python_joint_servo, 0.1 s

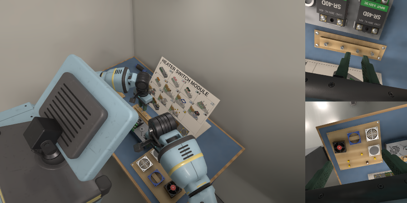R joints 141 39 -90 114 -65 96 -103, 407 -146 238, 0 0 -100, 0 100 0, 110. L joints 109 30 -80 77 83 -95 46, 595 192 62, 0 0 -100, 1 100 0, 26. Torso joints 414. Base. Camera 146 -379 973, 44 48 -76, 77 -64 4
right.servo_j([2.463, 0.673, -1.565, 1.997, -1.139, 1.680, -1.792])
right.gripper.move(0.110)
left.servo_j([1.896, 0.527, -1.395, 1.351, 1.442, -1.651, 0.799])
left.gripper.move(0.026)
torso.move(0.414)
base.move(0.000, 0.000, 0.000)

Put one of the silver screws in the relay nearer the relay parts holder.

right.servo_j([2.463, 0.673, -1.565, 1.997, -1.139, 1.680, -1.793])
left.servo_j([1.877, 0.529, -1.399, 1.345, 1.429, -1.633, 0.791])
